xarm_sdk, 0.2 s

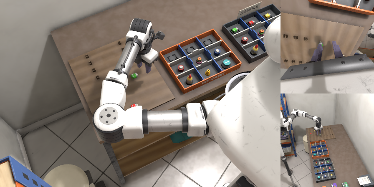R 672 -4 88, -1 0 -100, -99 -13 1, 34. Base. Camera 122 418 1085, 41 -29 -87, -65 -76 -5
arm.set_servo_cartesian([672.4, -4.3, 88.1, 179.5, 0.0, -82.3])
arm.set_gripper_position(262)
base.move(0.0, 0.0, 0.0)

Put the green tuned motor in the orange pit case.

arm.set_servo_cartesian([690.4, 12.1, 79.5, 179.8, 0.0, -91.7])
base.move(-0.2, 0.0, 0.0)
